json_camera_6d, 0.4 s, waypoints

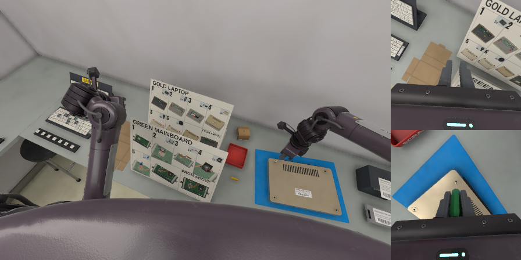R 400 112 744, 0 52 85, 71 -60 37, 18. L -288 -87 622, -1 -5 100, 100 0 1, 14. Base. Camera 813, 0 -52 -85
{"right": {"position": [0.400, 0.112, 0.744], "rotation": [-0.703, -0.606, 0.372, 0.711, -0.599, 0.367], "gripper": 0.018}, "left": {"position": [-0.288, -0.087, 0.622], "rotation": [-0.004, -0.999, -0.048, 1.000, -0.005, 0.006], "gripper": 0.014}, "base": [0.000, 0.000, 0.000]}

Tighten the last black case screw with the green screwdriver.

{"right": {"position": [0.401, 0.114, 0.745], "rotation": [0.079, -0.848, 0.524, 0.997, 0.067, -0.042], "gripper": 0.000}, "left": {"position": [-0.288, -0.087, 0.622], "rotation": [-0.004, -0.999, -0.049, 1.000, -0.004, 0.006], "gripper": 0.014}, "base": [0.000, 0.000, 0.000]}
